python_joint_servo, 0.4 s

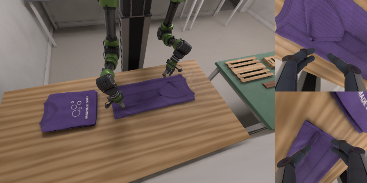R joints 15 9 103 27 -95 134, 508 -297 905, -18 -4 -98, -77 -62 17, 52, tips 0 -35 146, 12 34 146, -12 34 146. L joints -6 -15 130 33 -92 129, 376 129 928, 0 0 -100, 43 -90 0, 32, tips 0 25 145, 12 -25 147, -12 -24 146. Torso joints 669. Base. Camera 892 -325 1663, -49 22 -84, 29 95 8
right.servo_j([0.264, 0.153, 1.794, 0.467, -1.656, 2.344])
right.gripper.move(0.052)
right.move_thumb(0.000, -0.035, 0.146)
right.move_index(0.012, 0.034, 0.146)
right.move_middle(-0.012, 0.034, 0.146)
left.servo_j([-0.102, -0.256, 2.272, 0.585, -1.604, 2.258])
left.gripper.move(0.032)
left.move_thumb(0.000, 0.025, 0.145)
left.move_index(0.012, -0.025, 0.147)
left.move_middle(-0.012, -0.024, 0.146)
torso.move(0.669)
base.move(0.000, 0.000, 0.000)

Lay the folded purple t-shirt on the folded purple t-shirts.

right.servo_j([0.276, 0.150, 1.746, 0.615, -1.705, 2.062])
right.gripper.move(0.051)
left.servo_j([-0.069, -0.267, 2.270, 0.619, -1.639, 2.178])
left.gripper.move(0.033)
left.move_thumb(0.000, 0.026, 0.145)
left.move_index(0.012, -0.025, 0.146)
left.move_middle(-0.012, -0.025, 0.146)
